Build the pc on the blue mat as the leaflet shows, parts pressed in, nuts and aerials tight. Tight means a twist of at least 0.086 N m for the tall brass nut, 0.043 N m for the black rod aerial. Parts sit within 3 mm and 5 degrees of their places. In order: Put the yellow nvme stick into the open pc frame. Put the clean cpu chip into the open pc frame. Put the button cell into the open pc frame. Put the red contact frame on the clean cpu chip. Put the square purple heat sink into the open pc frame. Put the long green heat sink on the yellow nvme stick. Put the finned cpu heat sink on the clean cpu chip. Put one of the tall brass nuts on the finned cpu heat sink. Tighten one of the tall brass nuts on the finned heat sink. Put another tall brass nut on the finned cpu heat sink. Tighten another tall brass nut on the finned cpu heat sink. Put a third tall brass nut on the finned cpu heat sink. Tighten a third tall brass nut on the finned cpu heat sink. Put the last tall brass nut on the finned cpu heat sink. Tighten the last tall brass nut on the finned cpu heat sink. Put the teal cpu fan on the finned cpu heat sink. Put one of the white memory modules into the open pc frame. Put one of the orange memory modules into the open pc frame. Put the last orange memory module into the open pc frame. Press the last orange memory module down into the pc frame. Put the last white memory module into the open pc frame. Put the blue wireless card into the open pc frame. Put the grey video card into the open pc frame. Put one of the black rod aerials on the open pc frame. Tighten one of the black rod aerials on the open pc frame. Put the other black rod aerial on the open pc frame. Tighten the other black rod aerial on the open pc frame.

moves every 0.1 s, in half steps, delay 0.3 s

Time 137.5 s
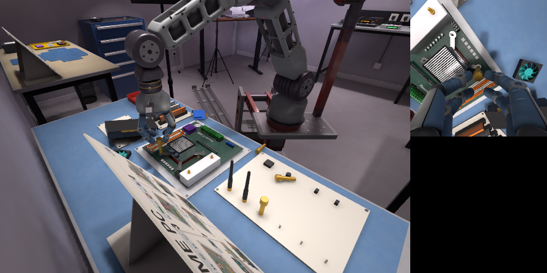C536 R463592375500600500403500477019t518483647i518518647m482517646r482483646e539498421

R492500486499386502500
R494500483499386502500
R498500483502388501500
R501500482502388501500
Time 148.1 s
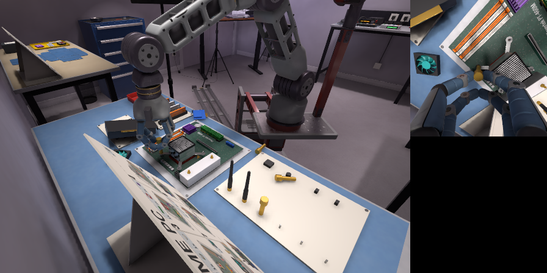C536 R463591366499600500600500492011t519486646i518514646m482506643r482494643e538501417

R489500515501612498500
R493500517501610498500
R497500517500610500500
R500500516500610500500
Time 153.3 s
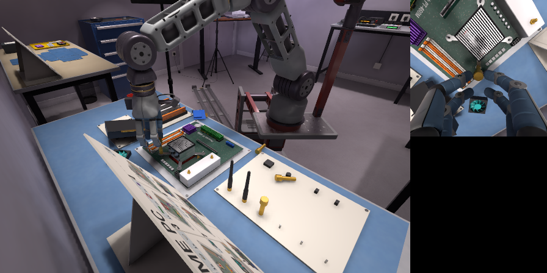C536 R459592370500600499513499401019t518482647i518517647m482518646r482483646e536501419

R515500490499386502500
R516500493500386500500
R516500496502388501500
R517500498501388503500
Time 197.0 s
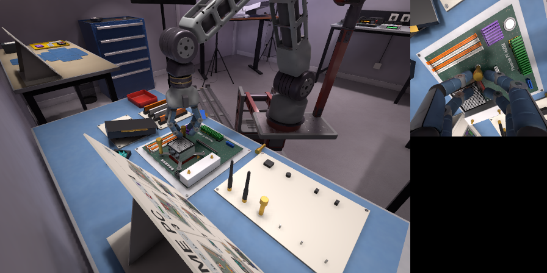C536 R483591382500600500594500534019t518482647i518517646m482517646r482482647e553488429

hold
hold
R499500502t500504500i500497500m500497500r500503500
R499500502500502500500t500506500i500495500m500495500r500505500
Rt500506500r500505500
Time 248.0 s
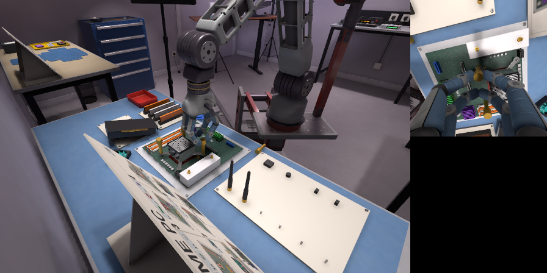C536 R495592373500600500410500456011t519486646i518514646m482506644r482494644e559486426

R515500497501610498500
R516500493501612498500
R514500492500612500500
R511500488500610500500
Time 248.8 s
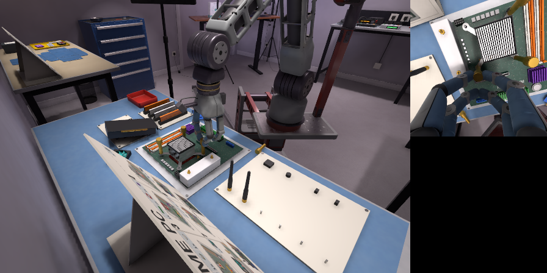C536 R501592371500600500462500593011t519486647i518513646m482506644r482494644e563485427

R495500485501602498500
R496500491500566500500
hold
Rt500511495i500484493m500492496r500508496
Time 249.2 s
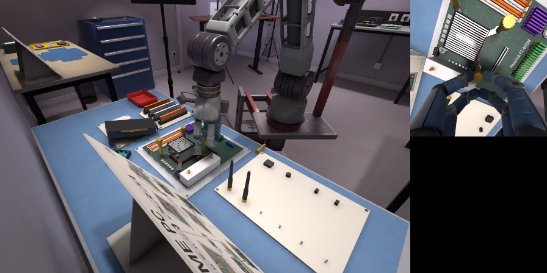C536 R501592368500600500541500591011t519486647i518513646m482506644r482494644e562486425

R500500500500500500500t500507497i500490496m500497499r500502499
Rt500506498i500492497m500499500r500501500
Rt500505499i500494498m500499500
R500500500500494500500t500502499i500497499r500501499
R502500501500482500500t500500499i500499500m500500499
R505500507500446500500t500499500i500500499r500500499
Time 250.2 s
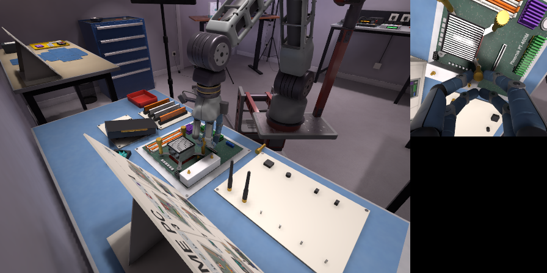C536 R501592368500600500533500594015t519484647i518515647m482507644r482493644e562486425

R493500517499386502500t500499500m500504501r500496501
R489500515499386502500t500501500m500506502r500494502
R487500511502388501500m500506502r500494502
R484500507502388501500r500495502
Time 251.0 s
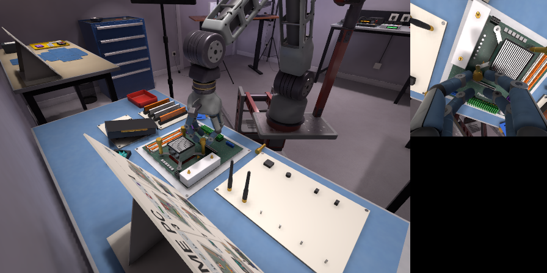C536 R498592374500600500403500524020t519483647i518518646m482516646r482484646e561485427

R486500492502388501500
R486502488502386501500
R488500484500386500500
R494500483500388500500
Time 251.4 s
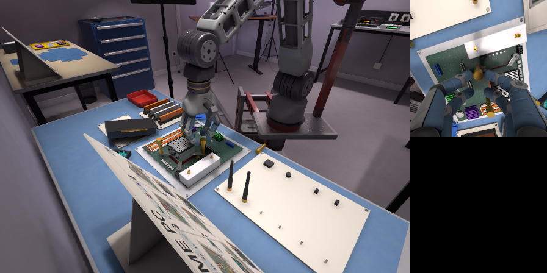C536 R494592373500600500417500444020t519483647i518518646m482517646r482483647e559486427

R498500483499388502500
R501500482499386502500
R504500484500386500500
R506500485502388501500
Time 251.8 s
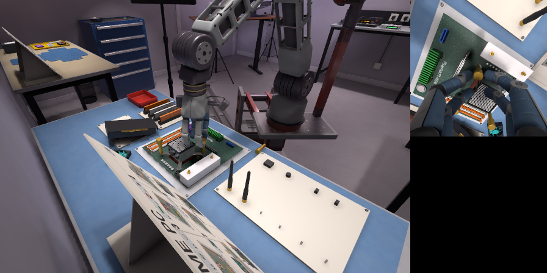C536 R492592370500600500486500401020t519483647i518518646m482517646r482483647e557488424

R510500487501388503500
R514500487500386500500
R517500491500386500500
R515500495500388500500
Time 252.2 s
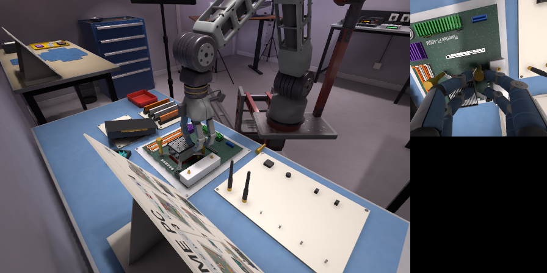C536 R493592367500600500564500423020t519483647i518518646m482517646r482483647e557488423

R516500500499388502500
R517500503500388500500
R516498504500394500500
R510500503500432500500
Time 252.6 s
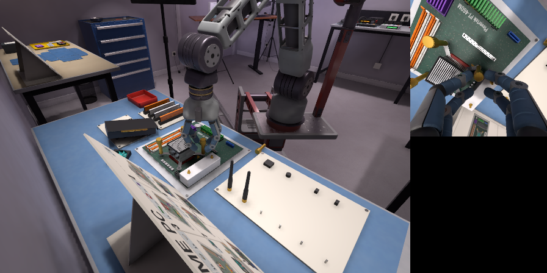C536 R496592365500600500600500496020t519483647i518518646m482517646r482483647e558488422

hold
hold
hold
Rt500504500i500497500m500497500r500504500
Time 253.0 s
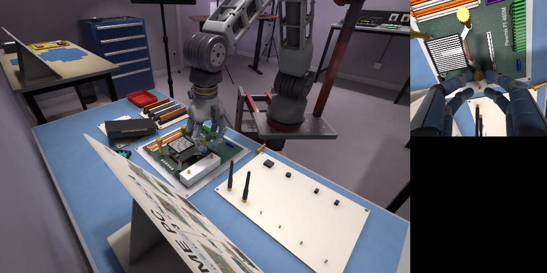C536 R499592366500600500584500554020t519483647i518518646m482517646r482483647e560487423

R501502498502502501500t500506500i500495500m500495500r500505500
Rr500505500
R501500498500504500500t500500499i500498500m500496500r500504500
R500500500498506499500t500508496i500491496m500492496r500509496
R500500500500510500500t500515493i500481491m500484492r500517491
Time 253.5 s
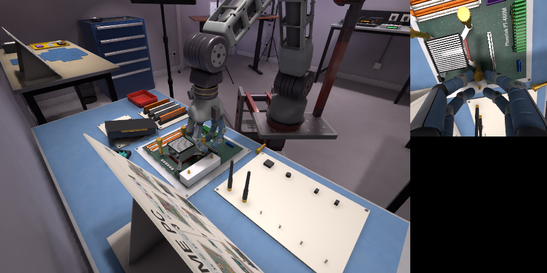C536 R499592366500600501585500553014t519485647i518516647m482514646r482486647e560487423

R498500499500520500500t500520491i500475487m500479488r500522487
R497500498500534500500m500483492r500517491
R490500497500564500500i500476489m500484492
R486500497500592500500
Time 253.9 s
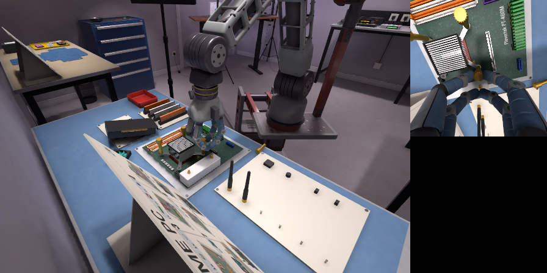C536 R499592366500600500588500548012t519486646i518514646m482506643r482495643e560487423

R485500498500606500500
R485498503498610499500
R485498505498610499500
R486500508500610500500
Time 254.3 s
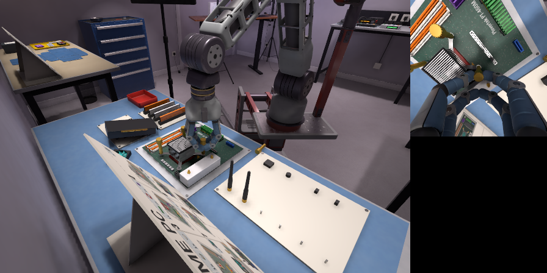C536 R497592365499600500600501498011t519487646i518514646m482506643r482495643e559488422

R487500511500610500500
R490500513498610499500
R494500515498610499500
R496498516500608500500
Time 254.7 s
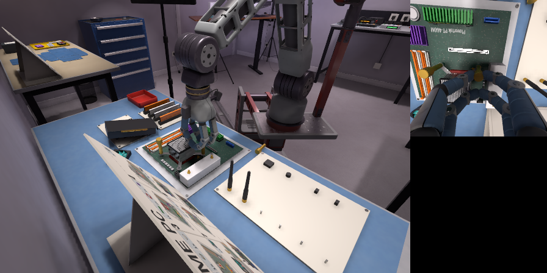C536 R494592367499600500567501426011t519487646i518514646m482506643r482495643e557488422

R500498516500608500500
R503500515498610499500
R505500515498610499500
R508498514501610498500
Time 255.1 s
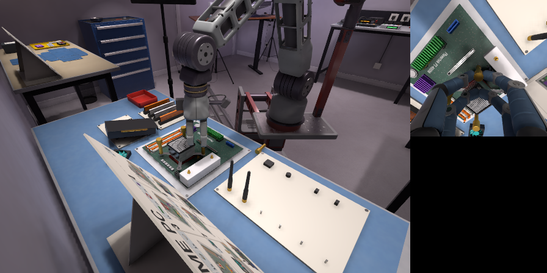C536 R493592370499600500493500400011t519487646i518514646m482506643r482495643e557488424

R512498511501610498500
R514500508500610500500
R515498506500610500500
R517498503498610499500
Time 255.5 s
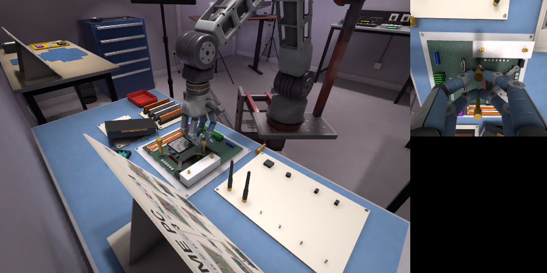C536 R494592373500600500423500436011t519487646i518514646m482506643r482495643e558487426

R516500500498610499500
R516498496500610500500
R516498493500610500500t500516493i500478490m500487494r500514493
R512500491500604500500t501518492i500476488m500485492r500516492
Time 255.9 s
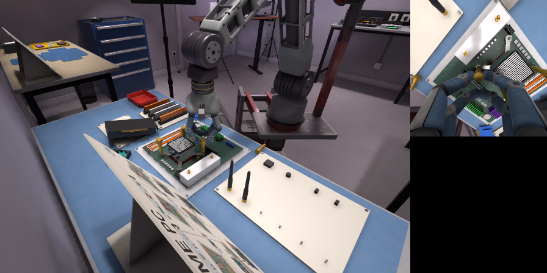C536 R498592374500600500401500512011t518487646i518514646m482506643r482495643e561485427

R507500492500580500500
R504500493500554500500m500484492
R503500495498540499500r500516491
R499500502500486500500
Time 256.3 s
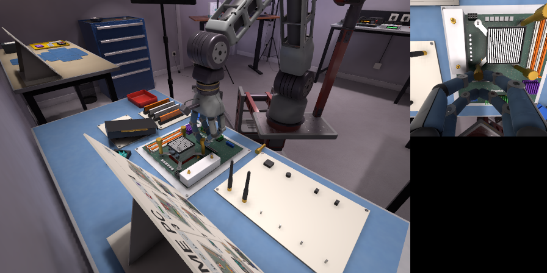C536 R501592372499600501436499577011t517487646i518514646m482506643r482495643e562485427

hold
hold
hold
hold
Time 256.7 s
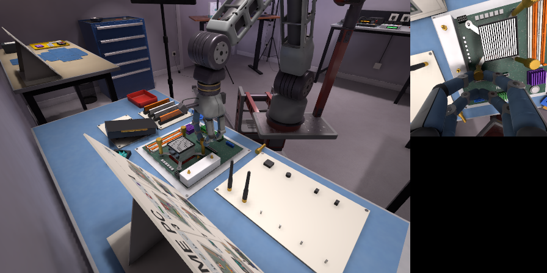C536 R501592372500600501443499582011t518487646i518514646m482506643r482495643e563485427

R498500496500516500500t500519490i499474486m500482490r500518489
R497500494498528499500t500520490i499472485m500481489r500519489
R499498495498522499500t501521490i499472485
Ri499472485
R497500498i499472485
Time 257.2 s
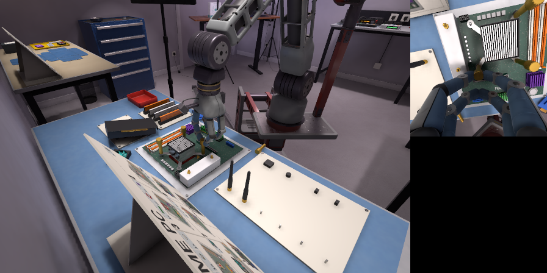C536 R501592372500600501446499584011t518487646i518514646m482506643r482495643e563485427

Ri499472485r500520489
Ri498472485
R497500498499506502500i498472485
R498500496499514502500i498472485
Ri498472485
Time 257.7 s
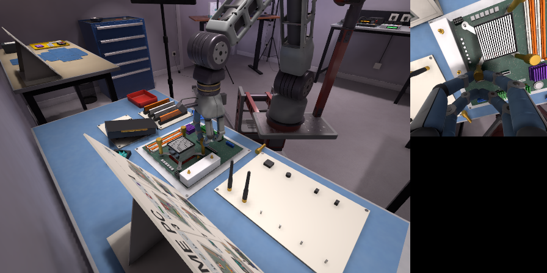C536 R501592371500600500455500589010t517487646i518514646m482506643r482495643e562485427

R497498498500504500500i498472485
Ri498472485
Ri497472485
R500500500500500500500i497472485
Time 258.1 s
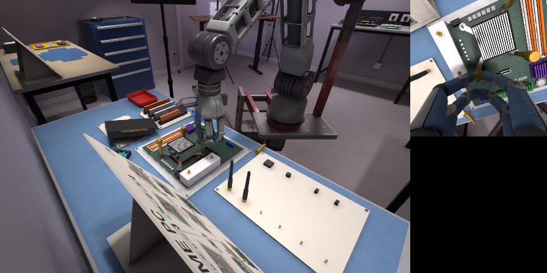C536 R501592371500600500461500592010t517488646i518514646m482506643r482496643e563485427

Ri497472485
Ri497472485
Ri497472485
R500500500i497472485
Ri497472485
Rr500519489
hold
Rt501519490m500483489r500517489
R498500499t501509496i500486494m500493495r500507495
R495500497t500499500i500499500m500503500r500497500
R495494497i500501500m500503501r500497501
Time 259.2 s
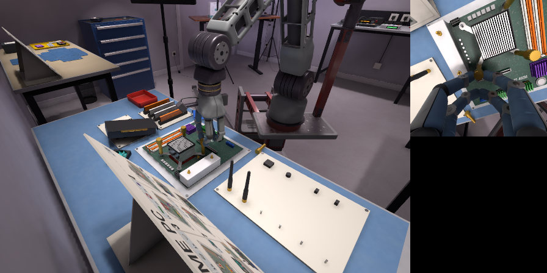C536 R502592371500600500461500592010t518488646i518514646m482506643r482495643e563485427

R497484498m500503501r500497501
R498476499t500500499i500500499
R500472500t500499499i500500499m500502500r500498500
R500480500t500495500i500504500m500505501r500494501
R500492500t501494501i500506501m500509502r500490502
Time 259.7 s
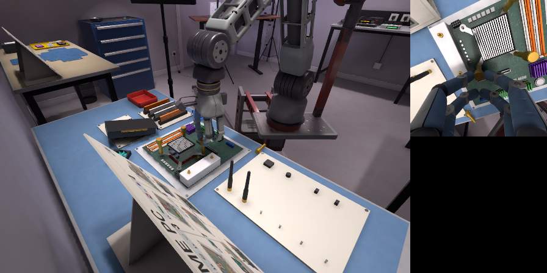C536 R501591371500600500461500592015t518486647i518517647m482509643r482493643e563485427

Rm500509502r500490502
Ri500502500m500507502r500492502
R500500500i500499500r500496501
R510496503501488503500t500496500i500502500m500505501r500495501
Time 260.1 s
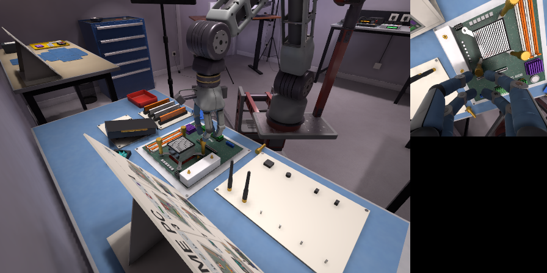C536 R501587371500600500461500592021t518482646i518519646m482514644r482487644e564484428

R526488508500470504500t500493500i500506500m500507501r500493501
R547486515501448505500t500491499i500510500m500510500r500490500
R563492520503430506500t500490500i500511500m500511500r500489500
R571498520503418506500t500489500i500512500m500512500r500488500
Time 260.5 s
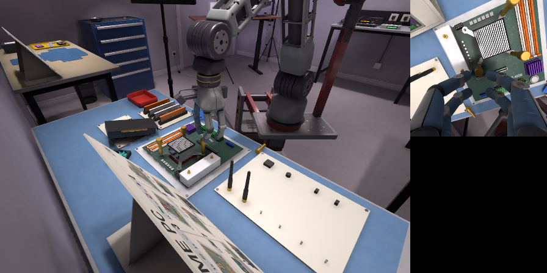C536 R502586371500600500458500591026t518479647i518521647m482521646r482479646e565484428

R575500522503412506500t500489500i500511500m500511500r500489500
R576500525508410507500t500493500
R576500525508410507500
R573500521508410507500
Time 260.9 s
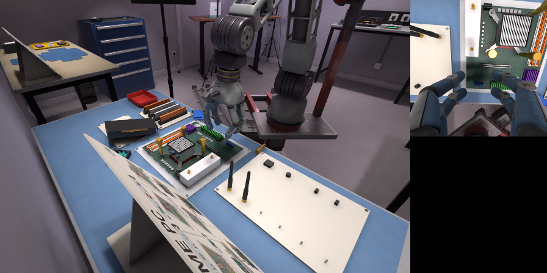C536 R514585375495600500421496561050t518467647i518533647m482533646r482467647e575480435

R570500522510410506500
R563512520513412505500
R549530514513412505500
R535544511513420505500
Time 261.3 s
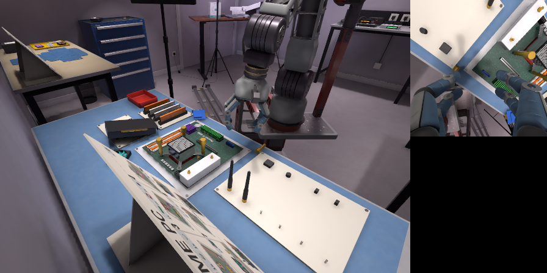C536 R530585380489599500401489498064t518460647i518540647m482540646r482460646e586477445

R524552507511432504500
R514554503506454501500
R510550503502480501500
R507534504
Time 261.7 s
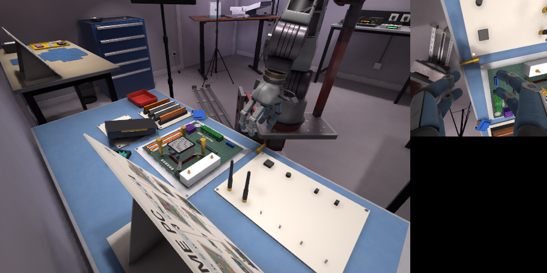C536 R540590383484599501422488438064t518460647i518540647m482540646r482460646e590476450

R503516502
hold
hold
hold
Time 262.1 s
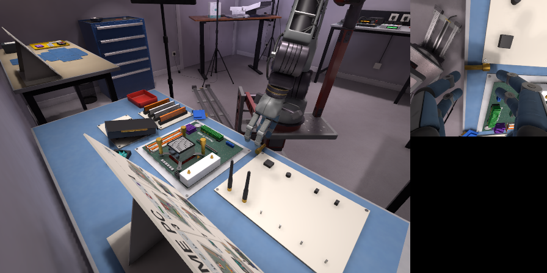C536 R543600384482598501437490423064t518460647i518540647m482540646r482460646e588477445

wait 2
R498518499
R497534498501498498500
R497528498
hold
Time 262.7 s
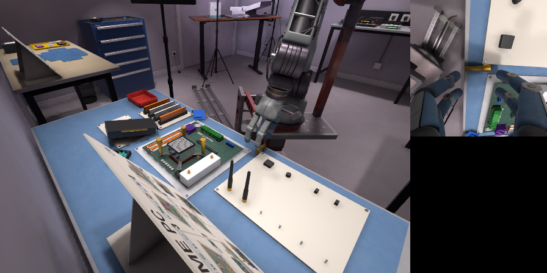C536 R543601384483598501437489423064t518460647i518540647m482540646r482460646e588477445

hold
hold
R500502500
R500508500
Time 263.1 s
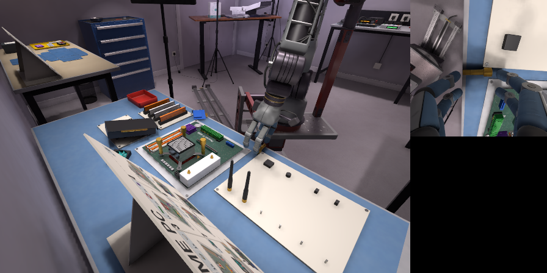C536 R542606384483599501437490423064t518460647i518540647m482540646r482460646e586478441

R500512500
R500512500
R500510500
R500510500
R500510500
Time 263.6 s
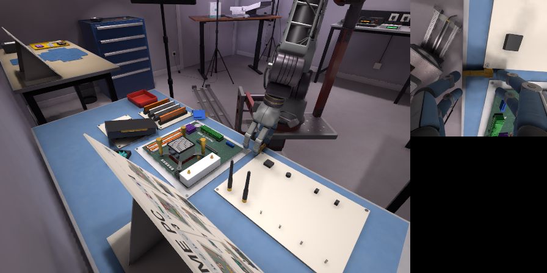C536 R542607384483599501437490423064t518460647i518540647m482540646r482460646e585478440

R500508500
R500498500
R500498500
hold
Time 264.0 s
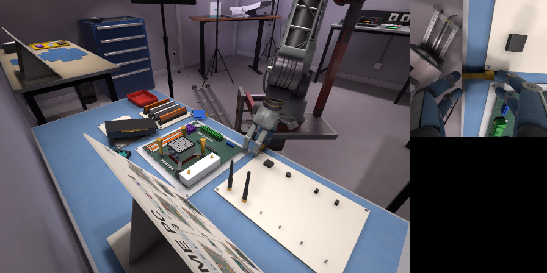C536 R542609384483599501437490423064t518460647i518540646m482540646r482460646e584478438

hold
hold
hold
Rt500502500i500498500m500498500r500502500
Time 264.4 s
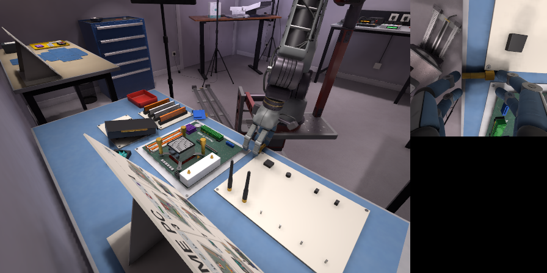C536 R542609384483599501437490423064t518460647i518540646m482540646r482460646e584478439

Rt500506500i500494500m500494500r500506500
Rt500509500i500491500m500491500r500509500
Rt500507500i500489500m500490500r500510500
Rt500503499i500498499m500497499r500504499
Rt500503499i500499500m500498500r500506499
hold
Ri500498500
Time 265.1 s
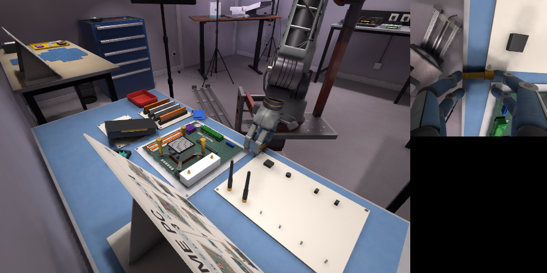C536 R543609384484599501437491423053t518465647i518533647m482531646r482464647e584478439

R498502496
hold
hold
R498500499
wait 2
R497474489499494502500
R493450475500486500500
R490452446500470500500t500507499i500494499m500496499r500507499
R484472415501454498500i500493499
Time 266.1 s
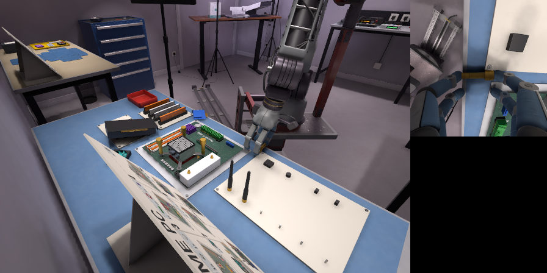C536 R543609384484599501437491423053t518464647i518534646m482530646r482464647e584478438

R479488396503444499500t500507499i500492499m500496499
R476496392502444501500r500502500
R479504400500448500500
R484512415500454500500
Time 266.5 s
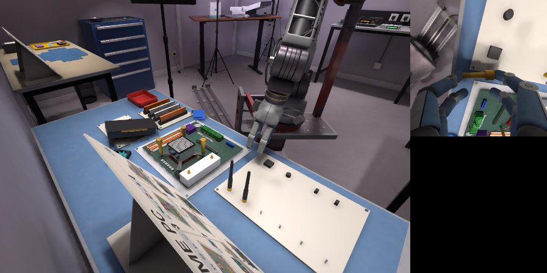C536 R540600373484599498455491411052t518466646i518534647m482528646r482472645e584478437

R490526441499466502500
R493532468499478502500
R495522488
R499508497498496499500
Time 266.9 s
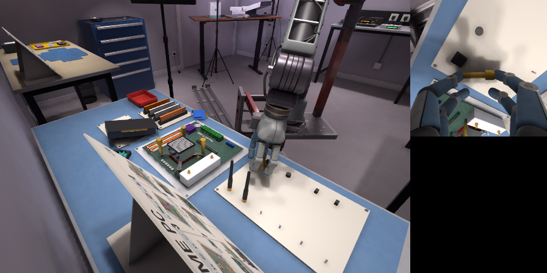C536 R536601352486599494491493401051t518467646i518534647m482526645r482474645e578483423

hold
hold
R500500500
R500504500
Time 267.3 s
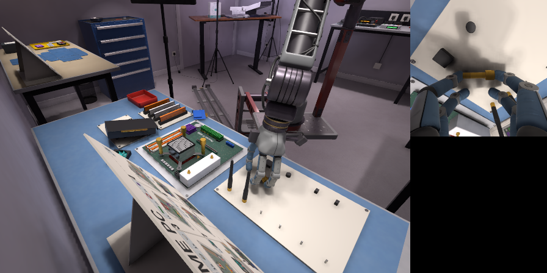C536 R535606347486599492502492400051t518467646i518534647m482526645r482474645e576485418

R500510500
R500512500
R500500500
hold
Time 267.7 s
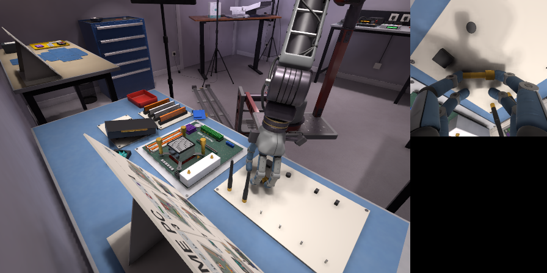C536 R535606347486599492502492400051t518467646i518534647m482526645r482474645e576485418

hold
hold
hold
hold
